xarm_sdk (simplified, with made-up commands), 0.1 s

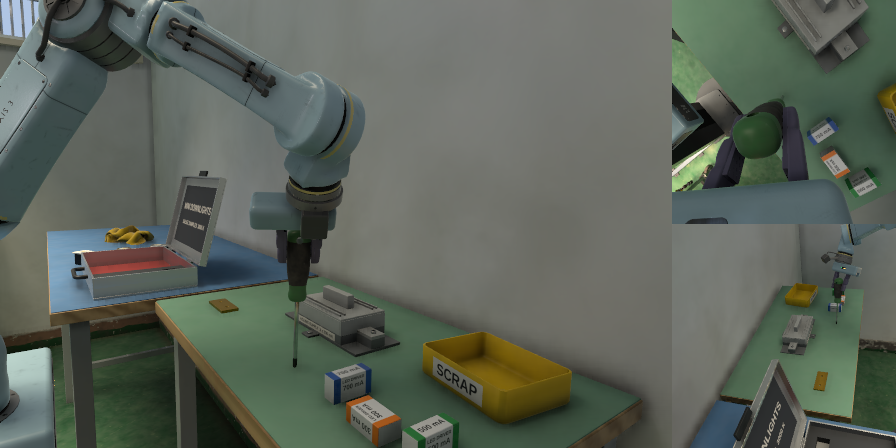R 485 -240 170, 22 46 -86, 88 -47 -2, 32. Base. Camera 192 -733 278, 56 82 -12, 83 -56 1
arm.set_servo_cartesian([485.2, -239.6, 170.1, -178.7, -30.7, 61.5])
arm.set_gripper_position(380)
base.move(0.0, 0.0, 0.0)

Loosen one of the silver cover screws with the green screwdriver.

arm.set_servo_cartesian([486.9, -240.4, 166.1, -179.8, -20.2, 61.9])
arm.set_gripper_position(308)
base.move(0.1, -0.1, 0.0)
